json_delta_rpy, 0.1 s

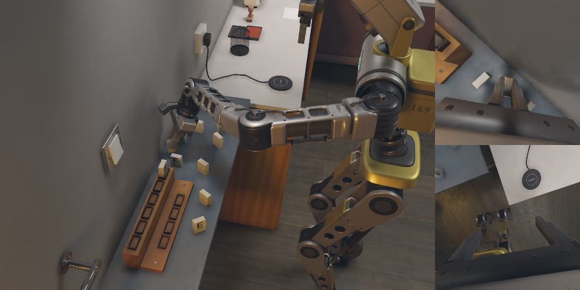R 300 -220 281, 0 0 -100, 0 -100 0, 110. L 617 209 57, 35 24 -91, 58 -82 0, 14. Camera 171 1117 983, 22 -70 -68, -95 -31 1

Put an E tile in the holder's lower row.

{"left": {"position": {"x": -6.4, "y": 7.6, "z": 13.2}, "rotation": {"roll": 0.0, "pitch": 0.0, "yaw": -4.6}, "grip": 0.07}}
